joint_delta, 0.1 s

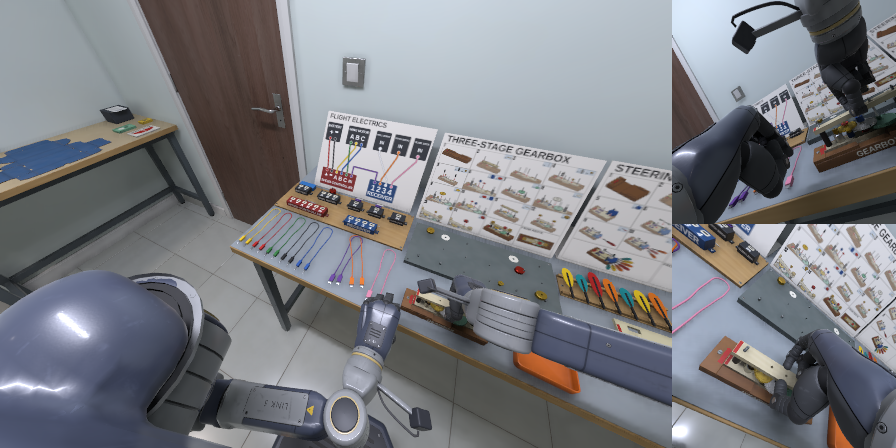R joints 39 90 -107 120 42 -74 95, 440 -106 56, 2 1 -100, 100 -2 2, 8, tips 19 30 107, 18 61 108, 7 45 63, -10 43 56, -22 42 51. L joints -74 -17 3 116 -83 -73 86, 373 14 69, 76 -7 -65, -65 -9 -75, 0, tips 21 -44 80, 18 -48 125, 6 -43 74, -10 -40 66, -22 -38 60. Torso joints 509. Base. Camera 106 34 573, 64 31 -70, 43 -90 0

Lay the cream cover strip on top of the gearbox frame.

R499497498498497501501492t500502499i501493497m500500500r500500500l500500500 Lt501499501i499499501m500500501r500500500l500500501 B500500500
